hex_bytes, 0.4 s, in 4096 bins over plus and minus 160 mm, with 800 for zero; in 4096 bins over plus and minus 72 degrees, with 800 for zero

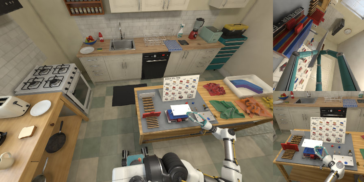R 480 822 356, -78 -4 62, 4 -100 -2, 1, tips 0 -7 199, 5 5 198, -4 5 198. Base. Camera 996, -1 79 61, 100 1 0

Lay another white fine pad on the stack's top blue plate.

7F46D680D85580A7ECFB8800800800800800800800800800800800800
